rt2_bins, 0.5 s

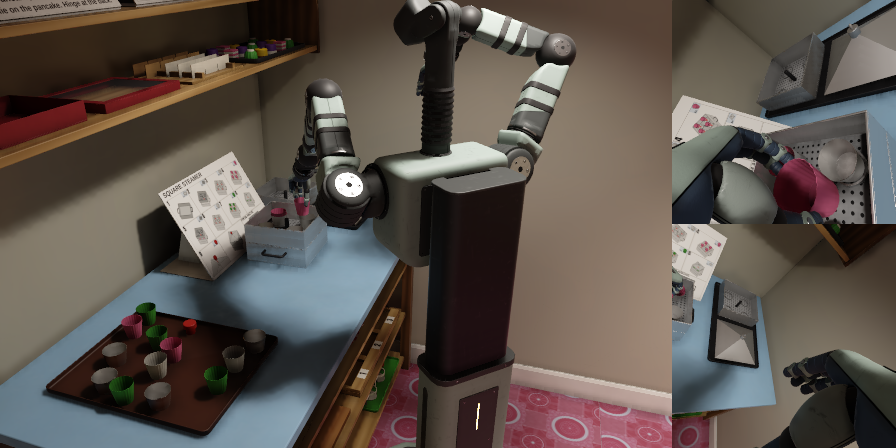R 401 -204 518, -1 0 -100, 100 0 -1, 81, tips 13 -10 103, 18 89 104, 3 90 105, -11 90 102. L 623 105 184, 0 1 -100, -100 -4 0, 45, tips 13 -10 104, 20 -68 105, 5 -67 106, -9 -34 54. Base. Camera -957 675 863, 84 -36 -42, -41 -91 -3

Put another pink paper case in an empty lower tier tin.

0 128 128 128 128 128 128 0 128 128 128 128 128 128 128 128 128 128 128 128 153 109 105 128 128 122 162 128 128 128 128 128 128 128 128 128 128 128 128 128 128 128
